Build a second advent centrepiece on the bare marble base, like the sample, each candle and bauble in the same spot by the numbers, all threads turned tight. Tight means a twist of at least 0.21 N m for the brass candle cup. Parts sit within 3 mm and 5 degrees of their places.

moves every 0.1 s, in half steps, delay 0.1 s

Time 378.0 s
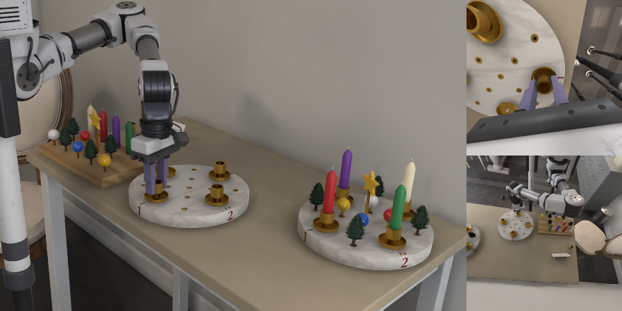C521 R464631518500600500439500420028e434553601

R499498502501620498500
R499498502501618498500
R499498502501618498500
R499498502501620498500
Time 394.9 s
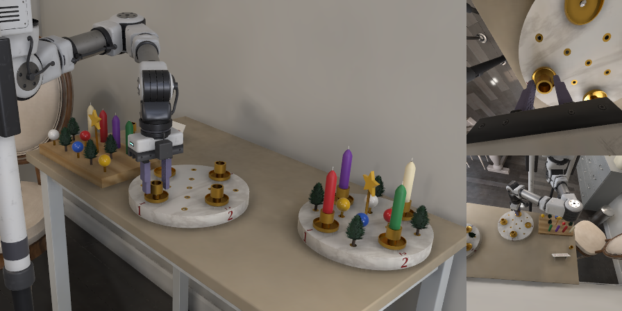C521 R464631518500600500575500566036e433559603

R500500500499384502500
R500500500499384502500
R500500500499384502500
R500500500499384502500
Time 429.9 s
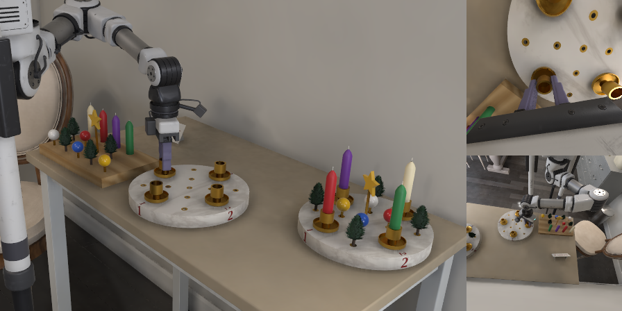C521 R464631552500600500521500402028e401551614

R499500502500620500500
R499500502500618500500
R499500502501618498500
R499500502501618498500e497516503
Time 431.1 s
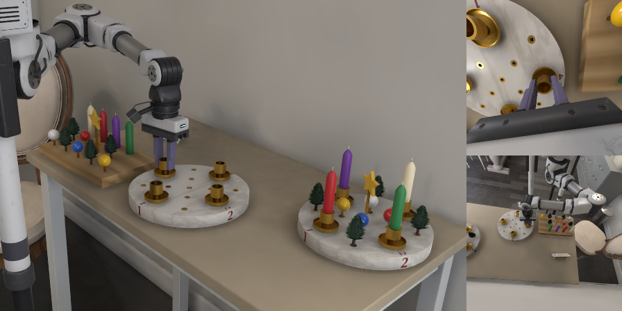C521 R464631552499600500426500567028e401557615

R499500502501618498500
R500500500501618498500
R500500500501618498500
R500500500501612498500e499512502
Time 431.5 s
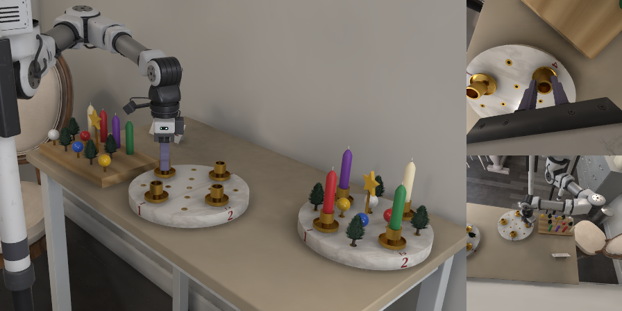C521 R464631552500600500489500599028e401558615

R499500502500572500500
R499500502500530500500
hold
hold
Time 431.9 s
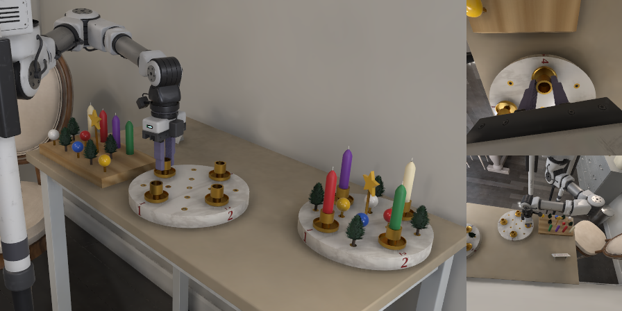C521 R464631552500600500551500586028e401560615

R500500500500498500510
R500500500500498500508
hold
hold
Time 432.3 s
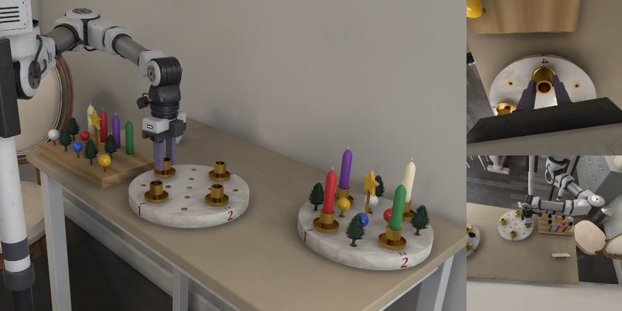C521 R464631552500600500551500586038e401560615

R500500500500492500500
R500500500500454500500
R500500500500412500500
R500500500499388502500
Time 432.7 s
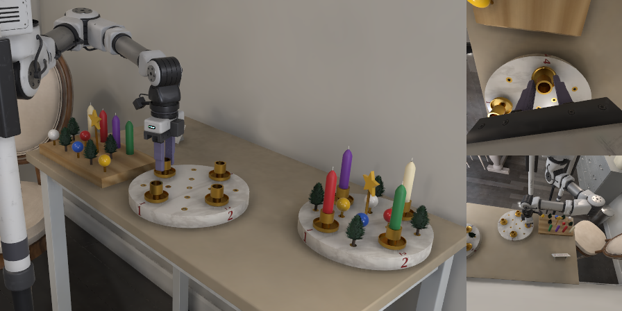C521 R464631552500600500532500595036e401559615

R500500500499382502500
R500500500499380502500
R500500500500382500500
R500500500500382500500
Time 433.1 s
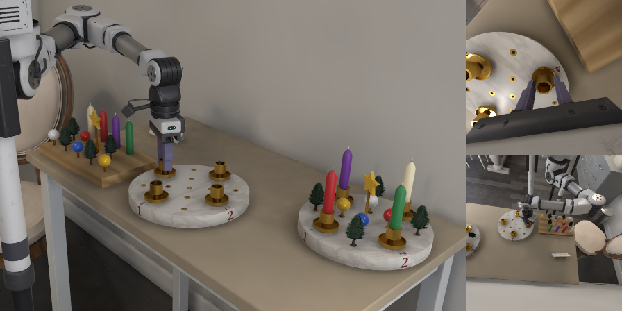C521 R464631552500600500451500587036e401558615

R500500500499382502500e500500500
R500498500497382500500
R500498500500382500500
R500500500500382500500
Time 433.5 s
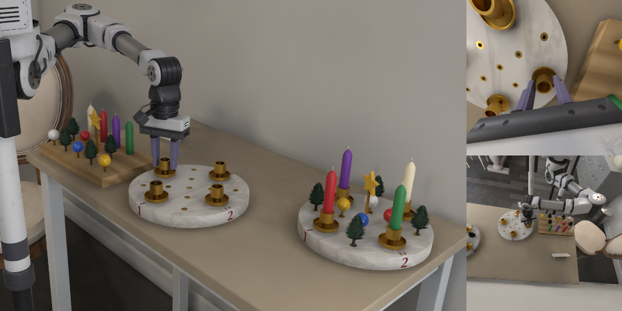C521 R464631552500600500403500523036e401557615

R500500500499382502500
R500500500499382502500
R500500500500382500500
R500500500500382500500
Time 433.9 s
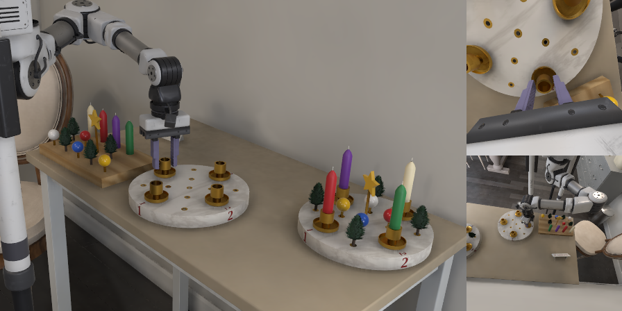C521 R464631552500600500418500443036e401554614

R500500500500380500500e500496500
R500500500499380502500
R500500500497382500500
R500500500500382500500
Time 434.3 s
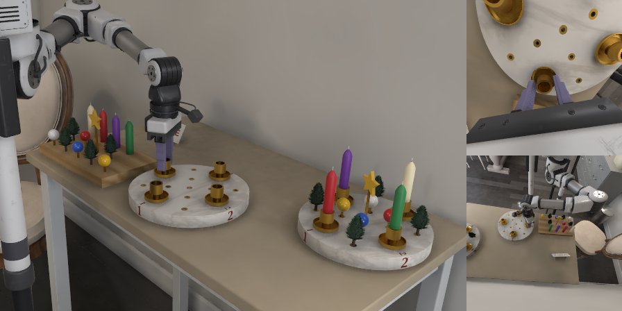C521 R464631552500600500488500401036e401553614

R498500499500382500500
R498500499499382502500
R500500500499382502500
R502500501500382500500
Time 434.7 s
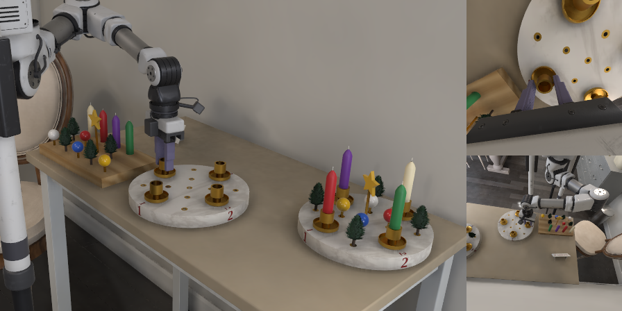C521 R464631552500600500557500418036e401550613

R500500500500390500500
R500500500500428500500
R500500500500470500500
hold
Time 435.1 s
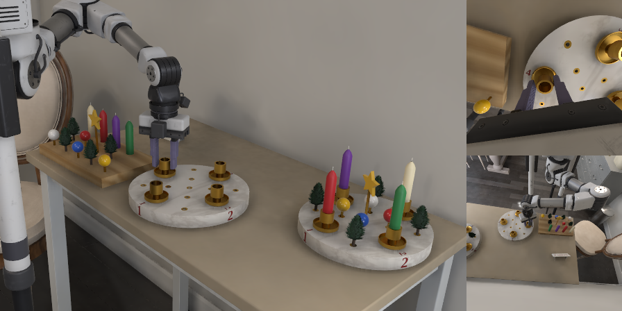C521 R464631552500600500597500478036e402547613

R500500500500500500464
hold
hold
hold
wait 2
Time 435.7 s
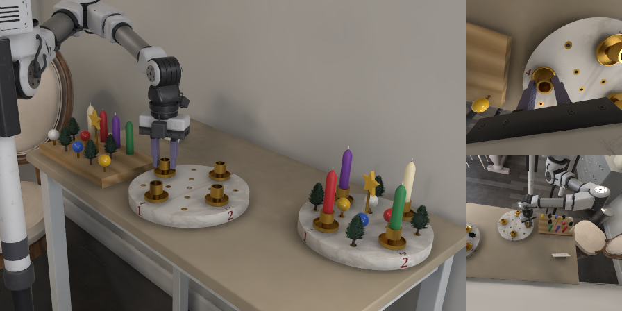C521 R464631552500600500598500479029e402547613

R499500502500508500500
R499500502500548500500e497514503
R500500500500590500500
R500500500500612500500
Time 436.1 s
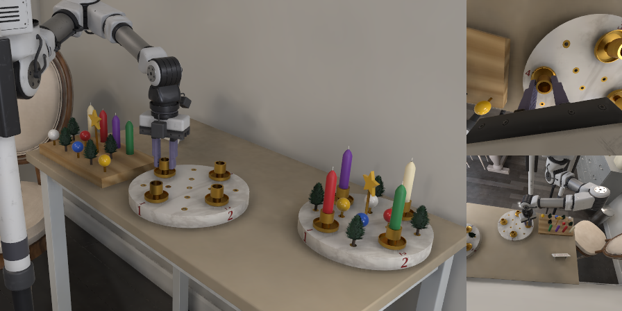C521 R464631552500600500594500466028e402548613

R500500500501618498500
R499500502501618498500
R499500502501618498500
R499500502501618498500
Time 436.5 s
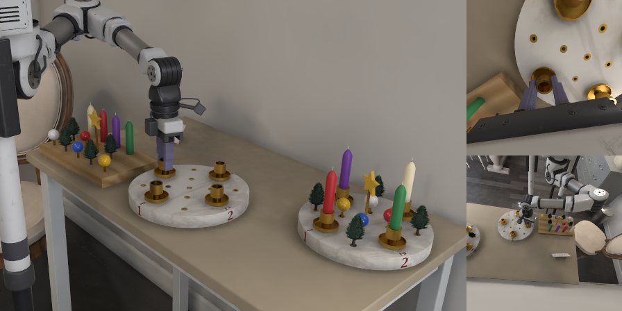C521 R464631552500600500540500409028e402551613

R499500502501620498500
R499500502500618500500
R499500502500618500500
R499500502501618498500
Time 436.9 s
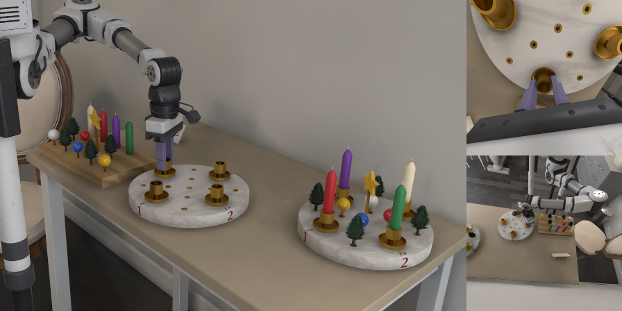C521 R464631552500600500459500409028e401553614

R499500502501618498500e499514502
R499500502501618498500
R499500502501620498500
R499500502501620498500
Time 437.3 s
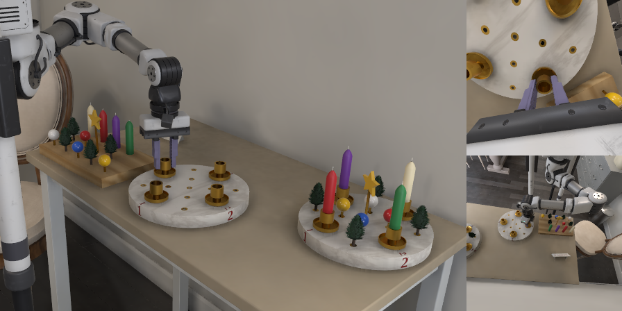C521 R464631552500600500405500469028e401555615

R499500502501618498500
R499500502501618498500
R499500502503618497500
R499498502503618497500
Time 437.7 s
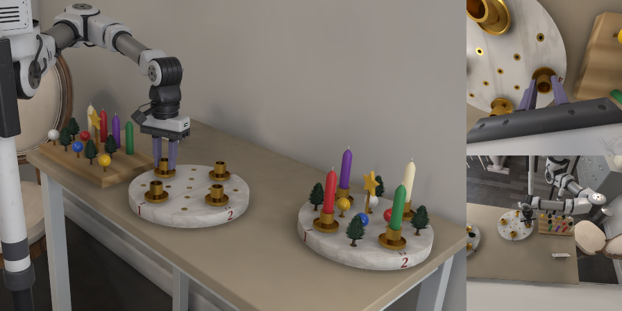C521 R464631552499600499413500550028e401557615

R499498502501618498500
R499498502501620498500
R499498502501620498500e495512503
R499498502501618498500
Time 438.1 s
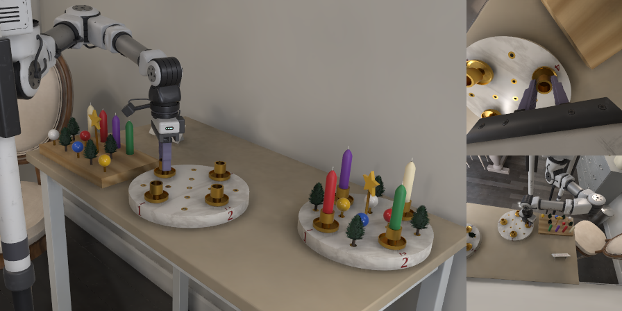C521 R464631552500600500480500598028e401558615

R499498502500610500500
R499498502500572500500
hold
hold
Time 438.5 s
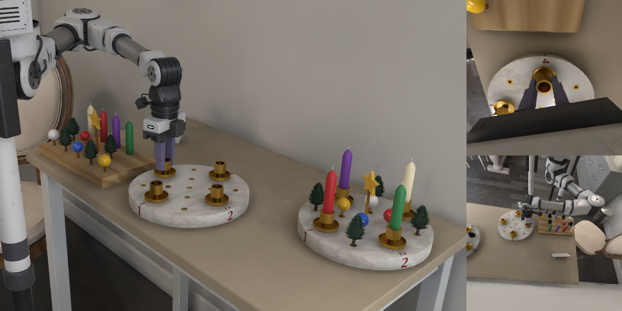C521 R464631552500600500546500589028e401560615

R499498502500500500500
hold
R499498502500500500510
R499498502500500500508
hold
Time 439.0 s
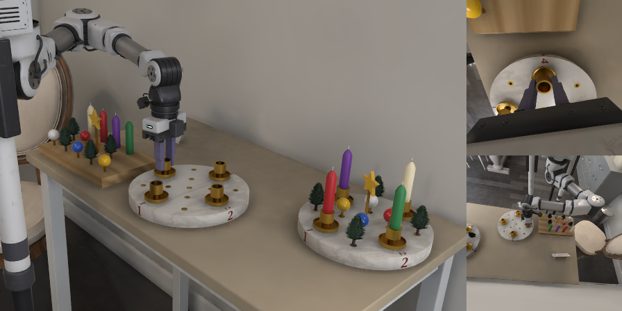C521 R464631552500600500551500586028e401560615

hold
R500500500500490500500
R501500498500454500500
R500500500500412500500
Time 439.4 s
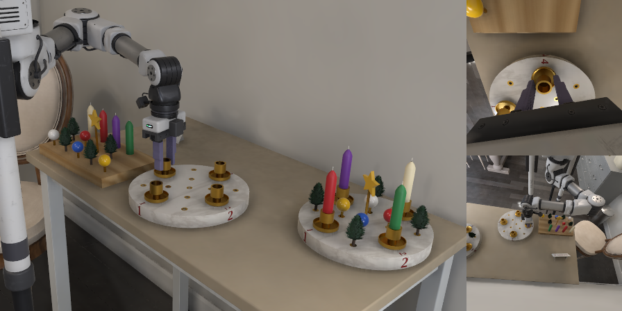C521 R464631552500600500550500587036e400559615

R500500500500390500500
R500500500499384502500
R498500499499384502500
R500500500499384502500e499500502
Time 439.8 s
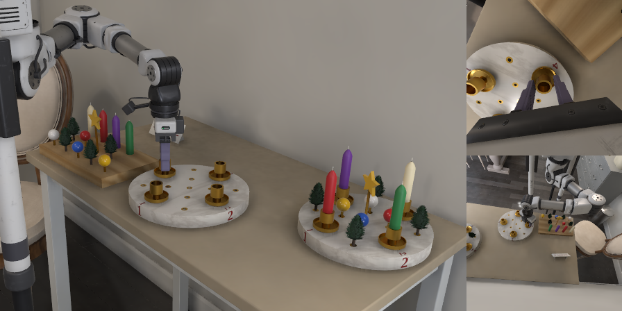C521 R464631552500600500472500596036e401558615

R500500500499386502500
R501500498499384502500
R500502500500384500500
R500500500500384500500
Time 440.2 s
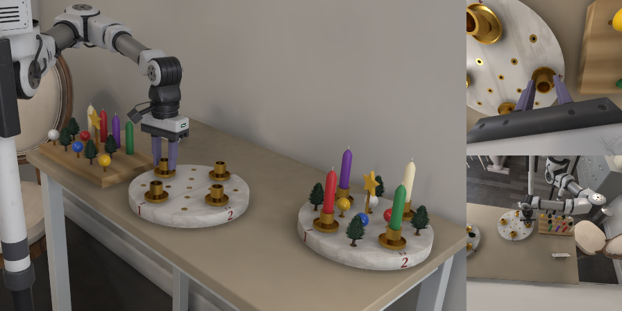C521 R464631552500600500411500545036e401557615

R500500500500384500500
R500500500499384502500
R500500500499386502500
R500500500500386500500e500498500
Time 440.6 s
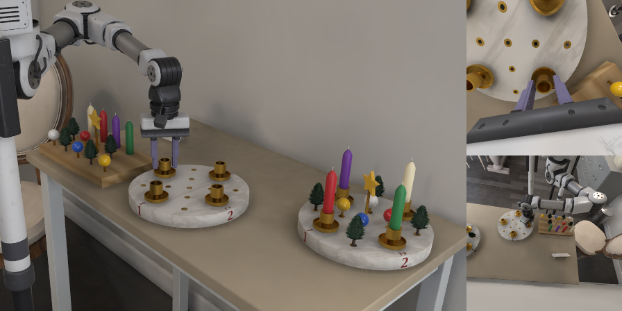C521 R464631552499600500406500466036e401555614

R500500500500384500500
R500500500498384499500
R500500500500384500500
R500500500499384502500
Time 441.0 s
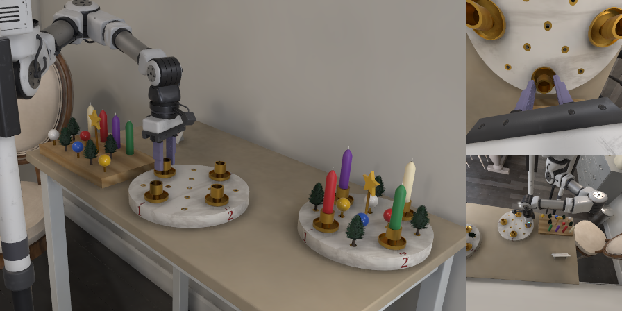C521 R464631552500600500451500413036e401554614

R500500500499384502500
R500500500500384500500
R500500500500386500500
R500500500499386502500
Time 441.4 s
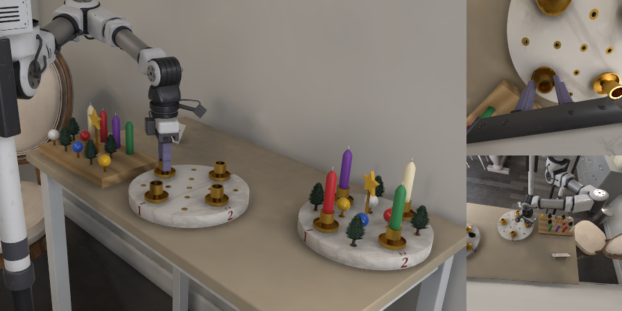C521 R464631552500600500540500408036e401551614

R500500500499384502500
R500500500500392500500
R500498500500430500500e497496500
R500498500500472500500
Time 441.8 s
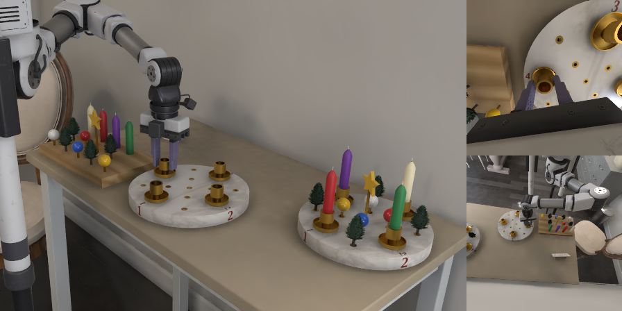C521 R464631552500600500592500462036e402548613

R500500500
R500500500500500500464
R500500500
hold
hold
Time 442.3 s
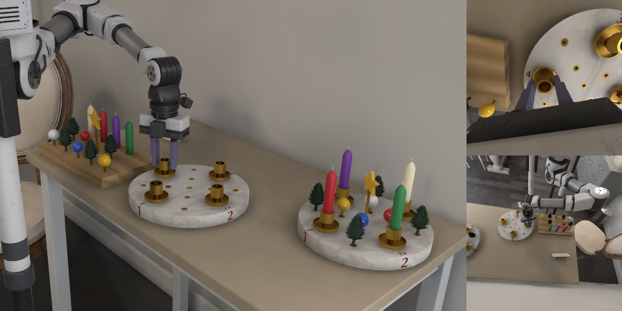C521 R464631552500600500594500467036e401549613

hold
hold
R500500500500508500500
R500500500500544500500
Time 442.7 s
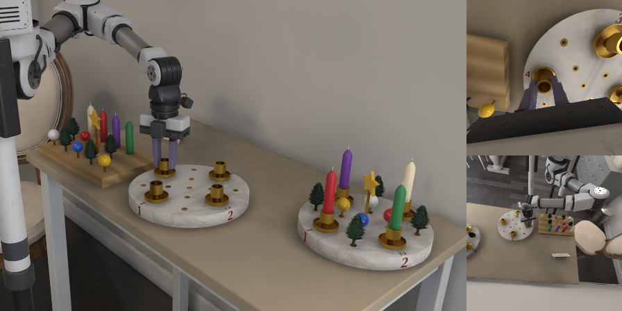C521 R464631552500600500594500467028e402549613

R500500500501586498500
R499500502501608498500
R499500502501612498500
R499500502500612500500
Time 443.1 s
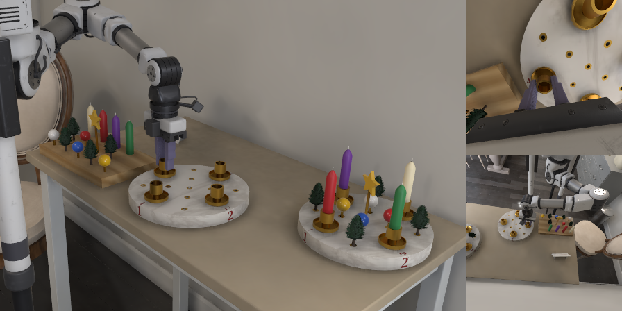C521 R464631552500600500560500420028e401550613

R499500502500612500500
R499500502500612500500
R499500502501612498500
R499500502501614498500
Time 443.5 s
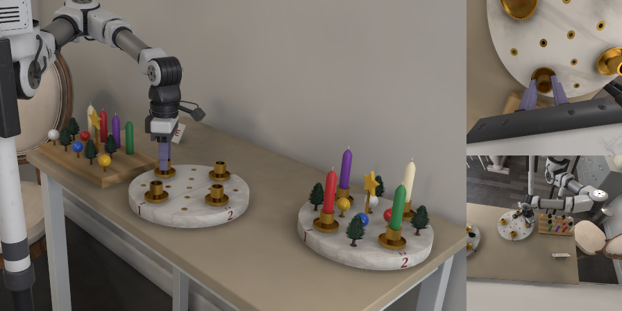C521 R464631552500600500485500401028e401552614

R499500502501614498500
R499500502500612500500
R499500502501612498500
R499500502501612498500e499512502
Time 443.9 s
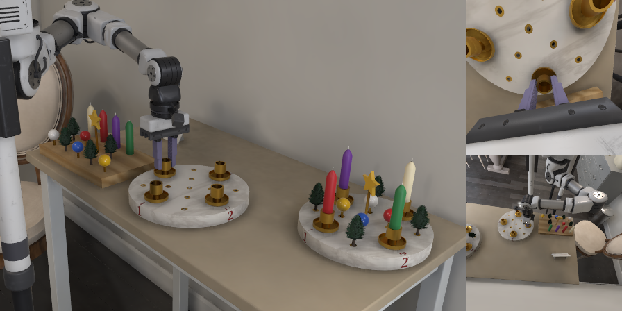C521 R464631552500600500425500434028e401554614

R499500502501614498500
R499500502501614498500
R499500502501612498500
R499500502501612498500
